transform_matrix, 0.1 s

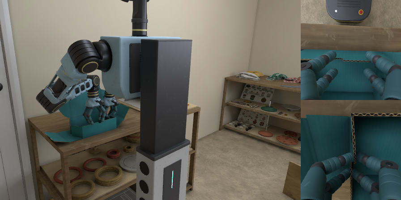R 464 -104 54, 7 1 -100, -2 100 1, 0, tips 19 0 123, 19 13 128, -19 6 130, -19 -6 130. L 387 32 87, -10 0 -99, -3 100 0, 50, tips 19 33 131, 19 -33 131, -19 -33 131, -19 33 131. Base. Camera -687 622 565, 70 -65 -28, -68 -74 2
right matrix: -0.997 -0.023 0.070 0.464 -0.022 1.000 0.010 -0.104 -0.070 0.009 -0.998 0.054; gripper: 0.000; thumb: 0.019 0.000 0.123; index: 0.019 0.013 0.128; middle: -0.019 0.006 0.130; ring: -0.019 -0.006 0.130
left matrix: -0.994 -0.032 -0.102 0.387 -0.032 0.999 -0.002 0.032 0.102 0.001 -0.995 0.087; gripper: 0.050; thumb: 0.019 0.033 0.131; index: 0.019 -0.033 0.131; middle: -0.019 -0.033 0.131; ring: -0.019 0.033 0.131
base: 0.000 0.000 0.000

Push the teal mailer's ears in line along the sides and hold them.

right matrix: -0.997 -0.021 0.069 0.464 -0.021 1.000 0.006 -0.104 -0.069 0.005 -0.998 0.052; thumb: 0.019 0.019 0.107; index: 0.019 -0.020 0.108; middle: -0.019 -0.032 0.099; ring: -0.019 0.032 0.099
left matrix: -0.997 -0.032 -0.074 0.397 -0.032 0.999 -0.003 0.056 0.074 -0.001 -0.997 0.101; ring: -0.019 0.033 0.132
